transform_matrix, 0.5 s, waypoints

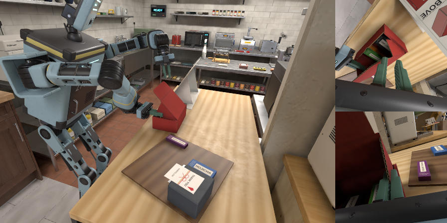R 554 -44 94, 99 -16 -2, -16 -99 -5, 2. L 537 175 241, 26 -19 -95, 88 45 15, 16. Base. Camera 739 -872 559, -16 87 -47, 98 20 4
right matrix: 0.016 -0.160 0.987 0.554 -0.052 -0.986 -0.159 -0.044 0.999 -0.048 -0.024 0.094; gripper: 0.002
left matrix: -0.394 0.882 0.257 0.537 0.873 0.447 -0.194 0.175 -0.286 0.148 -0.947 0.241; gripper: 0.016
base: 0.000 0.000 0.000

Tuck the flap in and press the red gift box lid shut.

right matrix: 0.012 -0.160 0.987 0.554 -0.053 -0.986 -0.159 -0.044 0.999 -0.051 -0.020 0.094; gripper: 0.000
left matrix: 0.006 0.999 0.040 0.567 0.999 -0.005 -0.037 0.085 -0.037 0.040 -0.998 0.246; gripper: 0.086
